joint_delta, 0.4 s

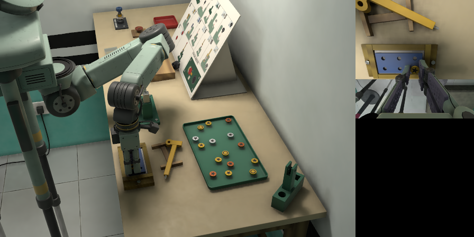R joints -7 109 71 128 63 92 -118, 387 -307 44, 0 0 -100, -10 -99 0, 19. Torso joints 576. Base. Camera 245 -1261 939, 23 76 -61, 95 -30 -2

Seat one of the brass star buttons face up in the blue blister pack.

R500500500500500500500515 B500500500
